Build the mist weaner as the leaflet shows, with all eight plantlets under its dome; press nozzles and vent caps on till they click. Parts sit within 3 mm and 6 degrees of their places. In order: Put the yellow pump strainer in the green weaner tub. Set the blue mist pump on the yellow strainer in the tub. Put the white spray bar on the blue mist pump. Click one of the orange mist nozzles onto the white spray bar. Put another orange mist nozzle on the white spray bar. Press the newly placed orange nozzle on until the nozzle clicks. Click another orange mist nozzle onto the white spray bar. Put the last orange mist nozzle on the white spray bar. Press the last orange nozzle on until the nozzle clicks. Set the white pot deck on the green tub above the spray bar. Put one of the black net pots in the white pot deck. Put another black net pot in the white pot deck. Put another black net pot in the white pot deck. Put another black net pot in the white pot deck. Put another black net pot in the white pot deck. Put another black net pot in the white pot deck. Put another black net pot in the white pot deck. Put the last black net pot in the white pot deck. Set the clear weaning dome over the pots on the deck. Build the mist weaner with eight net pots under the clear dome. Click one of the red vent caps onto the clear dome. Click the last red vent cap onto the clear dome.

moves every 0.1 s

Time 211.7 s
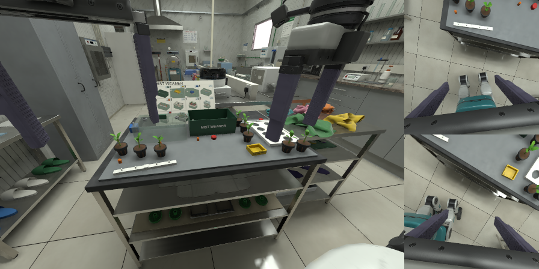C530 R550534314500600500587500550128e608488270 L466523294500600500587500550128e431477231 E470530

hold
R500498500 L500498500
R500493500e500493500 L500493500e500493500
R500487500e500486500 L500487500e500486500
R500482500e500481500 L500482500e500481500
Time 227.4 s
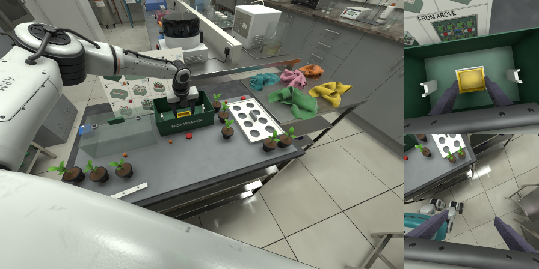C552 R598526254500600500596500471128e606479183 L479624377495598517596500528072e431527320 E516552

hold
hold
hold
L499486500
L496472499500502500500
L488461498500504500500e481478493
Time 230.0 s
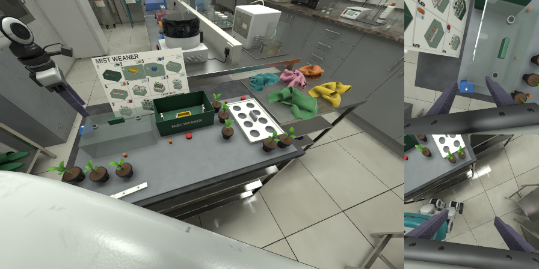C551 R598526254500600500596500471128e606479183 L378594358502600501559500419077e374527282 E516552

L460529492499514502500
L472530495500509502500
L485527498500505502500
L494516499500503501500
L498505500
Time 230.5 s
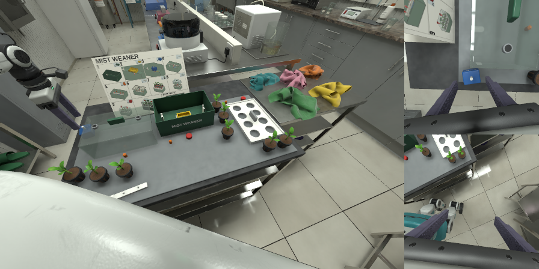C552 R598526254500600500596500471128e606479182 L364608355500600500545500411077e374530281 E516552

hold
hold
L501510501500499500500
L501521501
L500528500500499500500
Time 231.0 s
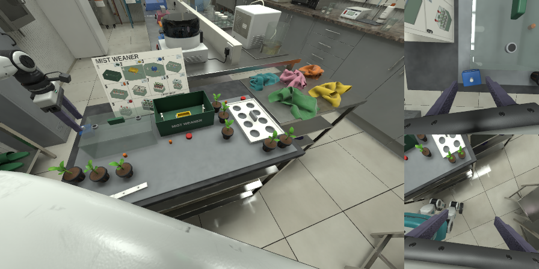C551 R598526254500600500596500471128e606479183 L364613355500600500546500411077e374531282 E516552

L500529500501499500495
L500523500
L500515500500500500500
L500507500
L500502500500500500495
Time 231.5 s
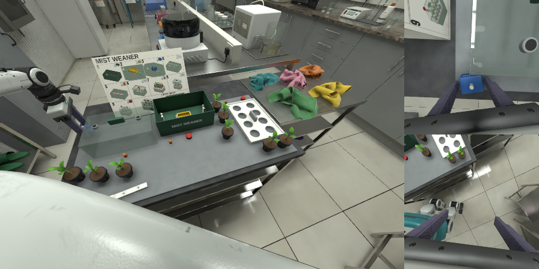C552 R598526254500600500596500471128e606479182 L364623355500600500547500412072e375533284 E516552

hold
L500500500500500500495
hold
L500500500500500500495
hold
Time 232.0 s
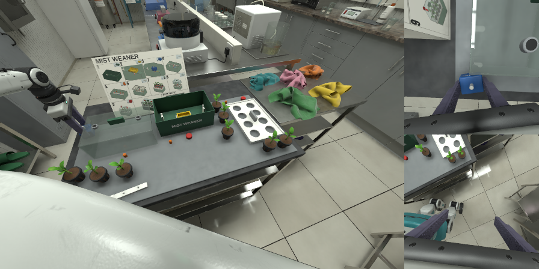C552 R598526254500600500596500471128e606479182 L364623355500600500547500412060e375533284 E516552

L500500500500500500495
hold
L500497500
L500486500
L500471500
L500457499
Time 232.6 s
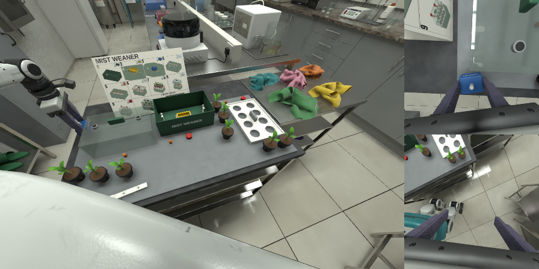C552 R598526254500600500596500471128e606479182 L364615355500600500547500412060e374532283 E516552

L502449500
L507449501500497500500
L515454503500494500500
L531467507499490500500
L545479511499485500500
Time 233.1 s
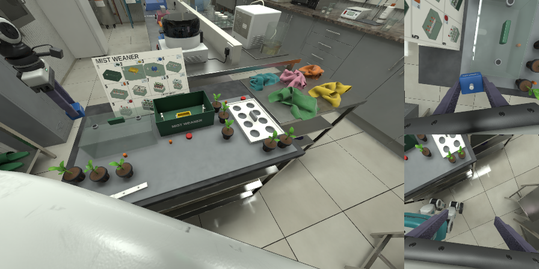C551 R598526254500600500596500471128e606479183 L374591357500600500557500418060e374528281 E516552

L551485512500483500500e509489514
L552486511500483499500e510489514
L553487511500482499500e513488517
L553490511500482499500
L553494512500482499500
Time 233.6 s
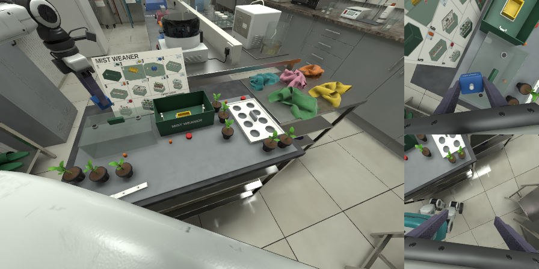C552 R598526254500600500596500471128e606479182 L403585363500600500581500441060e380522290 E516552

L553498512500481499500
L553501512500481500500
L553504512500482500500e526491524
L553506512501482499500e527492523
L553506511501482499500e528496522
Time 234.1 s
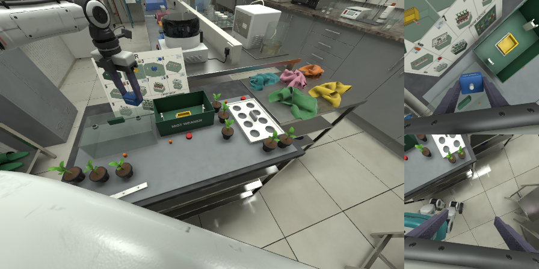C552 R598526254500600500596500471128e606479182 L433587369499600500596501473060e394518303 E516552

L552507511500482499500e532496522
L552508512500482499500
L552508512501482500500
L553508511501482500500
L553509512501482499500
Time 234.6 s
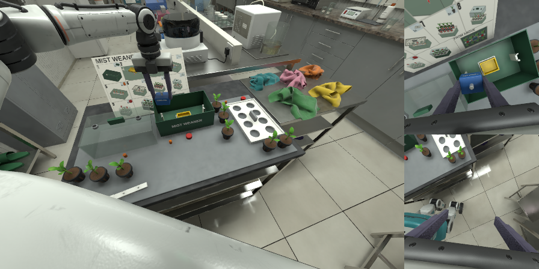C552 R598526254500600500596500471128e606479182 L462592375499600500600501507060e414518315 E516552

L551509512500482499500e546504515
L543508509500485500500
L532506507501489500500
L517503504501494499500
L505501502
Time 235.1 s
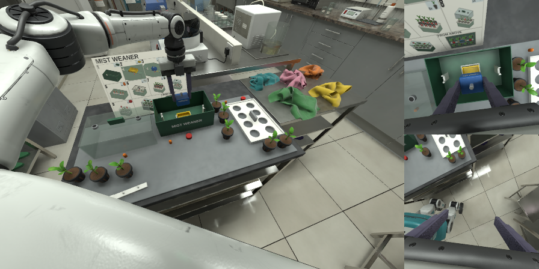C552 R598526254500600500596500471128e606479182 L479595379500600500596500528060e433520320 E516552

hold
hold
L498509499
L497520499
L497529499
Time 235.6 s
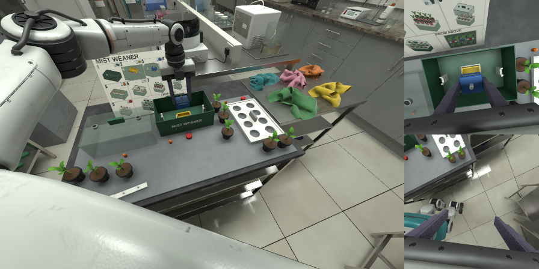C552 R598526254500600500596500471128e606479182 L479601379500600500596500528060e433523320 E516552

L499533500
L500534500e504514502
L500531500
L500522500
L500515500
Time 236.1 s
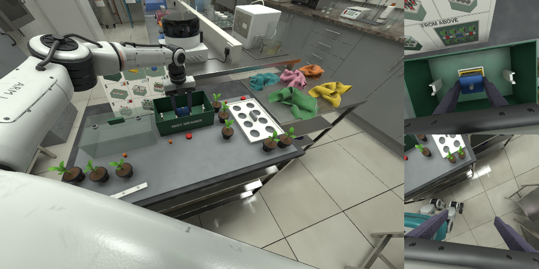C552 R598526254500600500596500471128e606479182 L478617379500600500596500528060e434530321 E516552

L500509500
L500508499
L500507500
L500507500
L500504500
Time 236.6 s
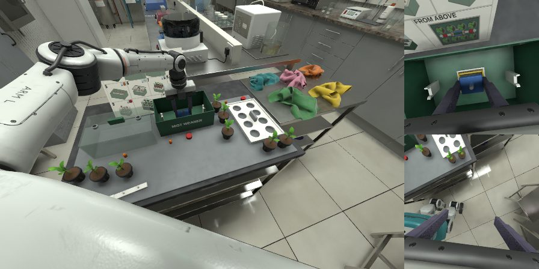C552 R598526254500600500596500471128e606479182 L478622379500600500596500528060e434533321 E516552

hold
hold
L500500500500500500510
L500500500500500500507
hold
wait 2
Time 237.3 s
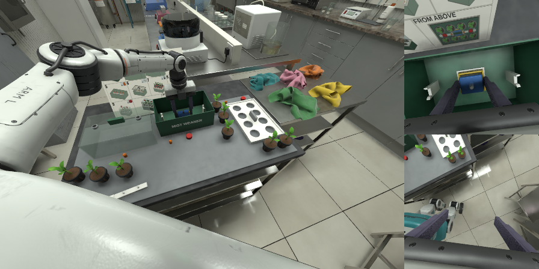C552 R598526254500600500596500471128e606479182 L478622379500600500596500528067e435533321 E516552

hold
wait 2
L500486500
L498472500501502501500
L494465499505506502500e483475496
L489467497509510502495e473470493
